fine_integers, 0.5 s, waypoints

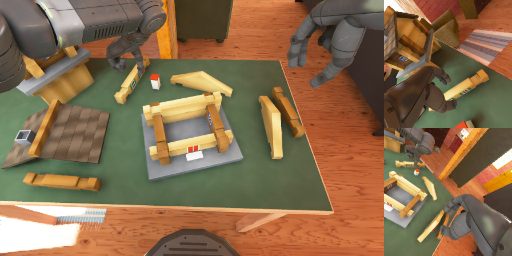R 419 -184 250, 0 0 -100, 96 27 0, 35, tips 15 22 124, 24 72 125, 6 72 125, -10 40 66, -22 39 60. L 654 212 55, 0 0 -100, -25 -97 0, 48, tips 15 -16 124, 24 -78 125, 7 -78 125, -9 -40 66, -21 -39 59. Base. Camera 162 1 458, 55 2 -83, 2 -100 0
41936,-18397,24986,-18960,-25008,-41,3532,1458,2173,12410,2409,7194,12522,623,7216,12484,-1027,4045,6566,-2174,3871,5984,65391,21177,5460,-31120,4032,62,4775,1478,-1550,12432,2391,-7830,12528,656,-7820,12532,-946,-4003,6592,-2139,-3943,5917,0,0,0

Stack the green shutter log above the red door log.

41939,-18389,24969,-18964,-25015,-20,3540,1470,2165,12412,2413,7199,12520,616,7177,12481,-1033,4054,6522,-2144,3864,5987,65395,21127,2398,-31198,4042,59,3586,1486,-2163,12436,2391,-7089,12532,653,-7170,12532,-949,-4025,6530,-2126,-3949,5914,-2,6,-1
